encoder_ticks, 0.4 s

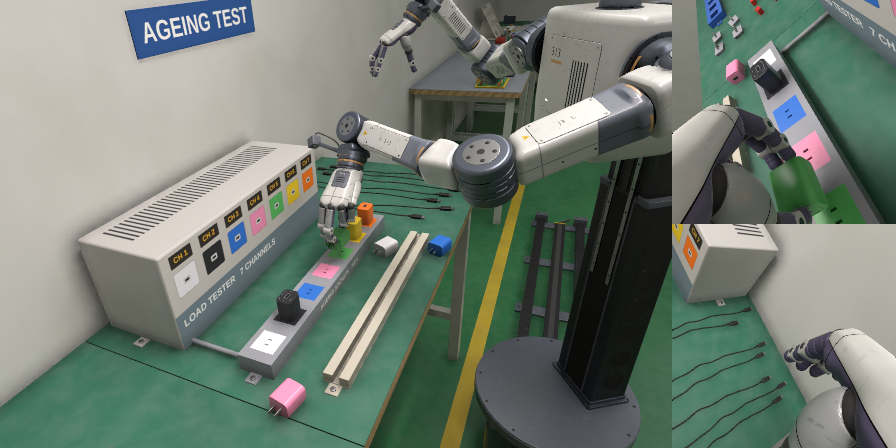R joints -27 68 69 123 84 -98 12, 356 -485 344, 0 0 -100, 100 0 0, 96, tips 15 -12 123, 21 106 124, 4 106 125, -13 107 122, -28 104 102. L joints 68 -2 -76 64 29 -108 111, 622 -6 108, 0 0 -100, -57 -82 0, 41, tips 15 -19 124, 23 -74 125, 6 -74 125, -10 -42 56, -22 -42 51. Torso joints 721. Base. Camera 725 856 608, -10 -87 -49, -99 16 -7
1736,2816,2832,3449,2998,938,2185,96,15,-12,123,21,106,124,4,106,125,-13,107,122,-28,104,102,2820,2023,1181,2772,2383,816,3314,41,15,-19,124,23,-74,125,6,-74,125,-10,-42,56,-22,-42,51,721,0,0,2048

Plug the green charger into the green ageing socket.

1736,2815,2832,3450,2998,938,2184,96,15,-12,123,21,106,124,4,106,125,-13,107,122,-28,104,102,2849,1977,1069,2702,2482,877,3386,26,16,-37,121,23,-65,124,6,-65,123,-11,-42,56,-21,-41,51,721,0,0,2048
